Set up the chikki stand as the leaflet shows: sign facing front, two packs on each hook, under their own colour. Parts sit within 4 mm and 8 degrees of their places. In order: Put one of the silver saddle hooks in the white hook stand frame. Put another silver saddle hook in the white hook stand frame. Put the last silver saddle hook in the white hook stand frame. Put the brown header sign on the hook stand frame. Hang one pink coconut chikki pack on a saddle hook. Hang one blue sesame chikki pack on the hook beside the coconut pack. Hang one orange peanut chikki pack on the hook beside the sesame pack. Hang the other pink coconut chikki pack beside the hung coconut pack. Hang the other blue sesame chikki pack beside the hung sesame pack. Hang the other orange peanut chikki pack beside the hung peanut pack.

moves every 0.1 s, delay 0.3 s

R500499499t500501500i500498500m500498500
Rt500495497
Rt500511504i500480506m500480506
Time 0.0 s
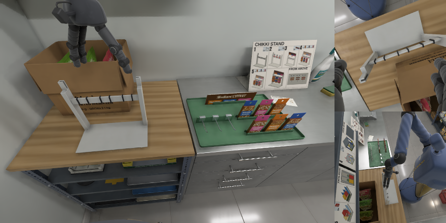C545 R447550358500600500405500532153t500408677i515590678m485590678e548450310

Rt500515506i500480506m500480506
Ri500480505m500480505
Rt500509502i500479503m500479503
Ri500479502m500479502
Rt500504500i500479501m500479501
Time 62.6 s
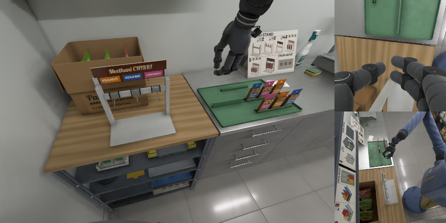C545 R559568382492595531522532408008t500480676i515511678m485511678e649476285

R550515503501500499500e528521479
R550515503e526520479
R549515503e524520480
R548516503e521520481
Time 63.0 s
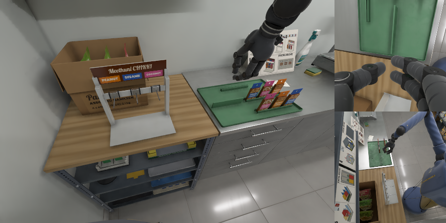C545 R578574384492595531522532408008t500480676i515511678m485511678e658482278

R547516503e520520482
R547517503e518520484
R546517502e517519484
R544519502e515519486
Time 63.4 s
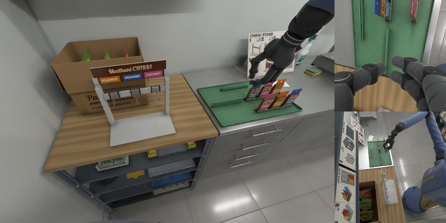C545 R603583385492595531523532408008t500480676i515511678m485511678e669492267

R539520502e513519489
R534522502e512518491
R522519501e509515494
R510516500e506512498
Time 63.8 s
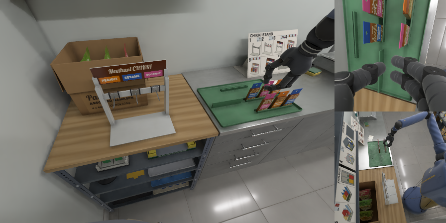C545 R622591387492595531523532408008t500480676i515511678m485511678e675500262

R502509499e503508500
Re502505500
hold
hold
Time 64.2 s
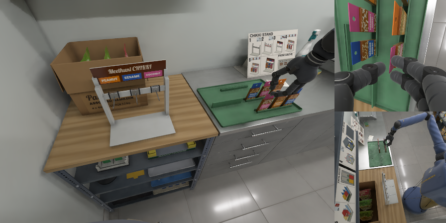C545 R631600387493595531523532408008t500480676i515511678m485511678e677504260

R499499500
hold
R499502500501500501500
R500509501
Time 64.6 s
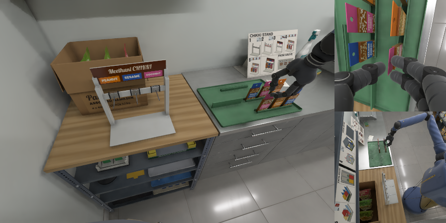C545 R631600387493595531523532408008t500480676i515511678m485511678e678504260

R501513501
R500513500e502506501
R499508498
R498502498
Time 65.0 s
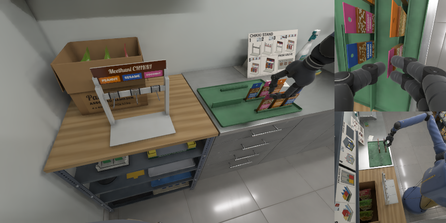C545 R632604388492594532522533408008t500480676i515511678m485511678e678507261

hold
hold
hold
hold
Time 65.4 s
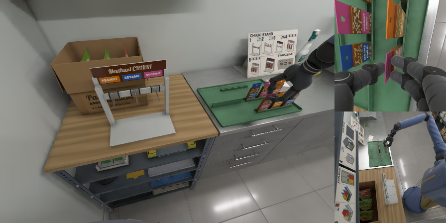C545 R632606388492594532522533408008t500480676i515511678m485511678e679507260

hold
R499497499
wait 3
Ri500494497m500494497
hold
Ri500494497m500494497
Ri500495497m500495497
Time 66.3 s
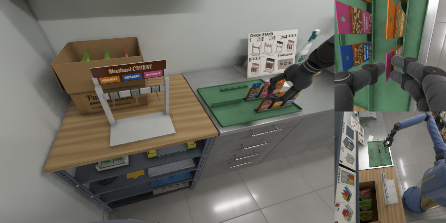C545 R632606387492594532522533408008t500480676i515510678m485511678e679507260

hold
Ri500496498m500497498
Ri500495498m500496498
Rt500501500i500494497m500495497
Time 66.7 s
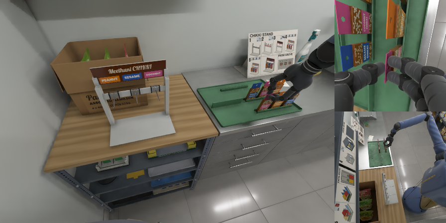C545 R632606387492594532522533408002t500480676i515504674m485503674e679507260

Rt500502500m500494497
Rt500504500m500495497
Rt500505499i500498498
Rt500506499i500499499
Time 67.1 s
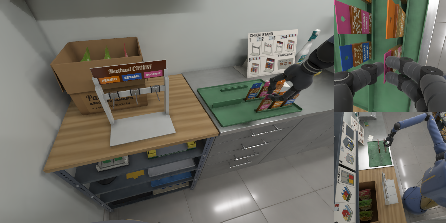C545 R632606387492594532522533408000t500479677i515500673m485501672e679507260

R498497499t500507498i500500499m500498498
R499489499
R499479499
R498471499
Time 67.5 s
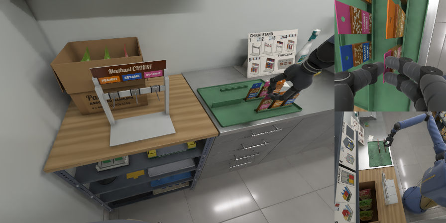C545 R632606387492594532522533408000t500480678i515500672m485499672e679507260

R498468500
R499473500500501500500
R499481500e498493498
R499490500500500500500e499496499
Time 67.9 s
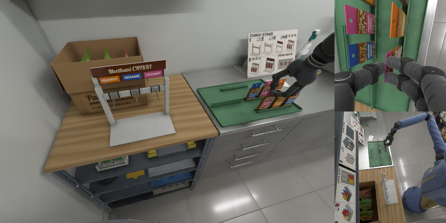C545 R632599387492594532522533408000t500481677i515502672m485500671e678505259

hold
hold
hold
R486497495
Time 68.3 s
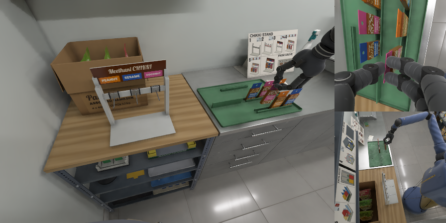C545 R632591388492594533522534408000t500481677i515502672m485500671e677501258

R472497491
R459496487
R451496484e495494506
R449496483501499500500e493491507
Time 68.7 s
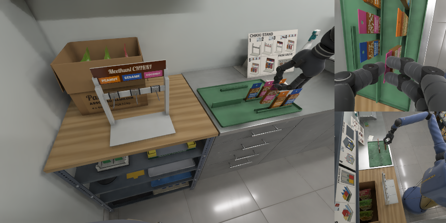C545 R628591386492594532522534408000t500481677i515502672m485500671e676500259

R448495484
R448495484500499500500
R448496484
R449497484500499500500e488490515
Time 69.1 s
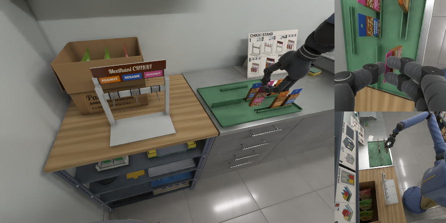C545 R609590380492594534522534409000t500481677i515502672m485500671e673496262

R449496484e486488516
R450495484e485488517
R450496484e483489520
R451497484500499500500e482489520
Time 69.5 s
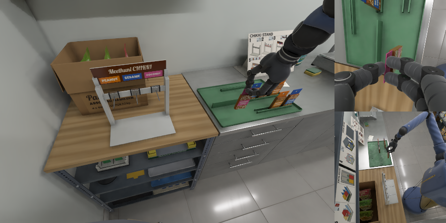C545 R587589374493594534523535409000t500481677i515502672m485500671e667490270

R452497485e480488521
R452496485e478488522
R452496486e477488522
R452496486501499500500e474488522
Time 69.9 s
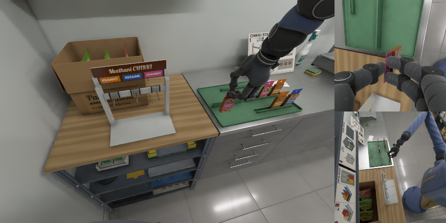C545 R566587367493594534524535409000t500481677i515502672m485500671e658484280

R453497486e473488522
R454497486e472488522
R455497487e471488521
R456496487500499500500e469488520
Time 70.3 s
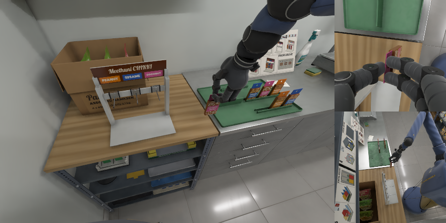C545 R547586362493593535525536410000t500481677i515502672m485500671e645477290

R457497487e468489519
R457497488e468490519
R457497488e467491518
R458497489e466491517
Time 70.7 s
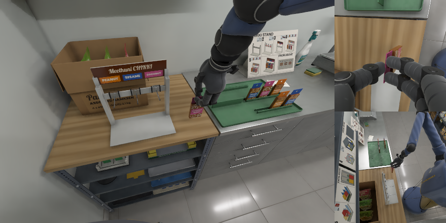C545 R530586357493593535525536410000t500481677i515502672m485500671e634472297

R460498490501499500500e466492515
R460497491e466493515
R462497492e467494513
R469498496e474497511
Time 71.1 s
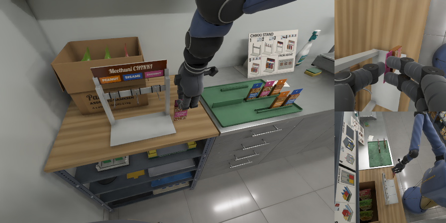C545 R511585352493593535526536410000t500481677i515502672m485500671e613465307

R477500500e483500509
R488500501
R496499500
hold
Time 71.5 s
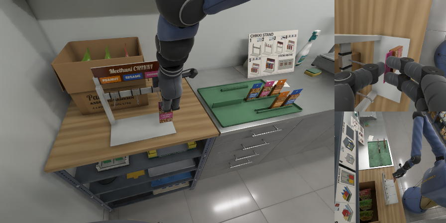C545 R497585350493593536526536411000t500481677i515502672m485500671e601462312

hold
R497499503501499500500
R497500508501499501500
R497500510
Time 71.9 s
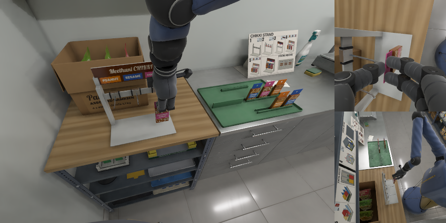C545 R495585350493593536526537411000t500481677i515502672m485500671e600462312

R497499509501500500500
R496500508
R496501507
R496502506
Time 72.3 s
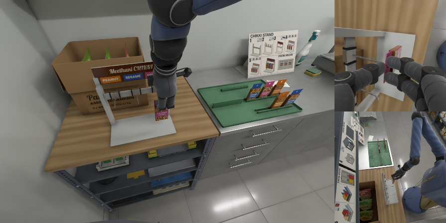C545 R494585353491593537526537411000t500481677i515502672m485500671e600464313

R497502506
R497502506
R497502507
R496501509
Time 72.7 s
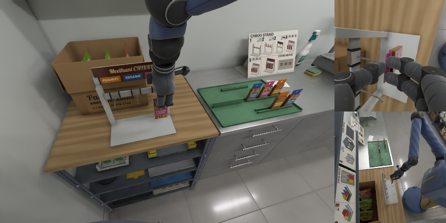C545 R493586357492593537527538411000t500481677i515502672m485500671e599465315

R495500512
R494499514
R494499516501500500500
R494499515e498503503
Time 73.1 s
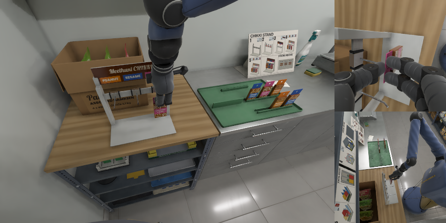C545 R492587361492593537527538411000t500481677i515502672m485500671e598467317

R495499513e498503503
R496499510501500500500e499503503
R497499508
R497499504
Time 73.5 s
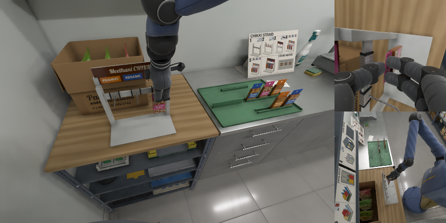C545 R490587367492592537527538412000t500481677i515502672m485500671e596468318

hold
hold
hold
Rt500498499i500505503m500506503
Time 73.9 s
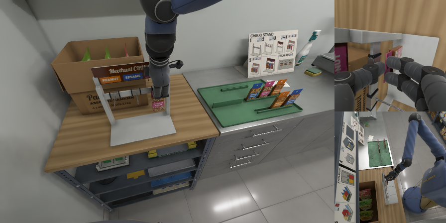C545 R490587370492592538526539412000t500481677i515502672m485500671e595468319

Rt500497499i500506503
Ri500506503m500506503
Ri500504502m500504502
Rt500499500i500501501m500501501
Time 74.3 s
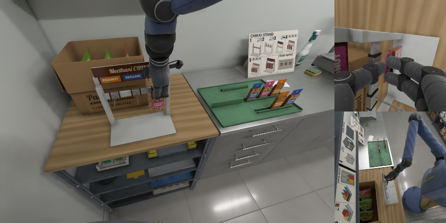C545 R490587370492592538526539412001t500480677i515504674m485503673e595468319

Rt500501500i500500501m500500501
Rt500502501i500500501m500500501
Rt500503501
Rt500501501m500501502
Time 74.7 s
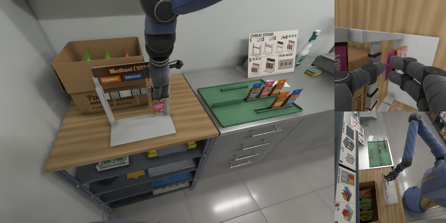C545 R490587370492592538526539412007t500479676i515509676m485507675e595468319

Rt500499500m500502501
Rm500502501
Ri500501501
Rm500501501
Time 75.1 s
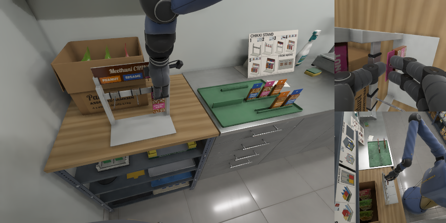C545 R490587370492592538526539412005t500481677i515509677m485508677e595468319

hold
R499498499
R499493499
R499486499
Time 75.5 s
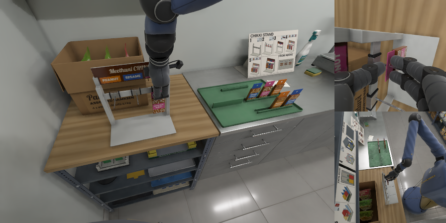C545 R490587370492592538526539412008t500480677i515510678m485509677e595468319

R503479498
R510475495m500501500
R524476489i500501500e529491479
R538481486499500500500e541494474
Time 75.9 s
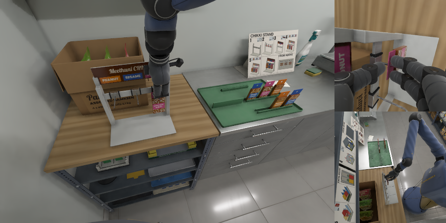C545 R490583370492592538526539412008t500480677i515510678m485510678e597466316

R547487491e548501474
R551492499499501500500e549507476
R551497507e547512479
R550499513498501500500e544514481
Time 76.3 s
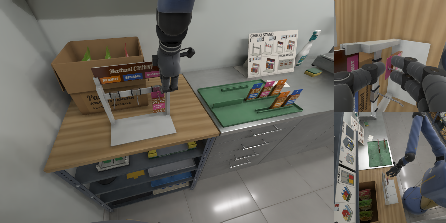C545 R500575366491592538526539412009t500480677i515510678m485511678e608463308

R550501516e540516482
R549501518e537516482
R548502519500501499500e534517483
R548503520e531517484
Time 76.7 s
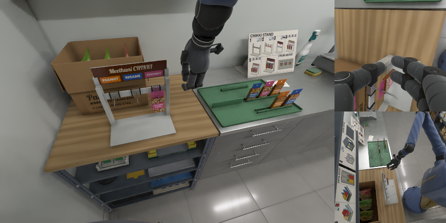C545 R525574370491593536525537411009t500480677i515511678m485511678e631469297

R548505521499501499500e529518486
R549505521e528518486
R548506520e526517486
R548506519500501500500e523516486
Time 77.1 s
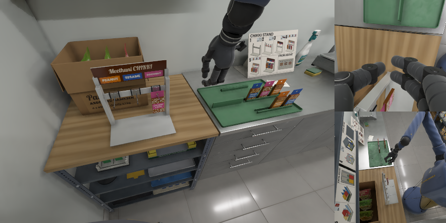C545 R544575377491593536525537410009t500480677i515511678m485511678e641473291

R548506520
R548507520500501499500
R547508520499501499500
R547509520
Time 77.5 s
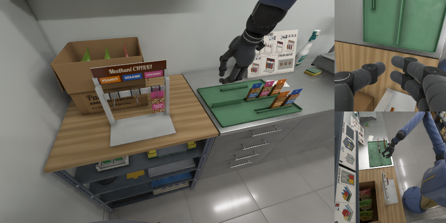C545 R568578387491594534524535410009t500480677i515511678m485511678e654482283

R547509520e514514492
R547510519e512513493
R547511518500501499500e510514496
R545512518e509515499
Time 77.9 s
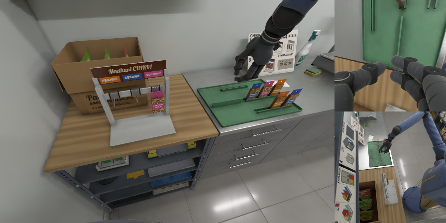C545 R589583396491594533523534409009t500480677i515511678m485511678e660488280

R544513519500501500500e508515501
R542515518
R538518515500501499500
R532519512500501499500
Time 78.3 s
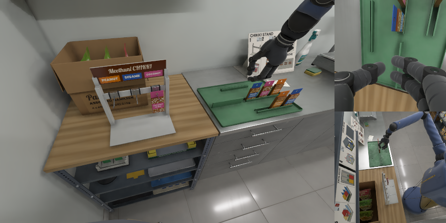C545 R609588404492594532523533408009t500480677i515511678m485511678e664493279

R520518508
R509516503
R501508500
R498502499
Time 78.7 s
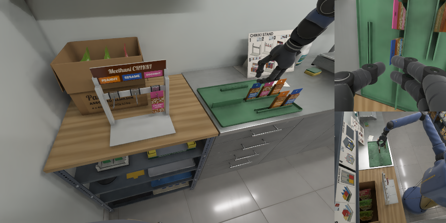C545 R625596410492595531522532408009t500480677i515511678m485511678e666499281

hold
hold
R498505501
R498512502501500500500
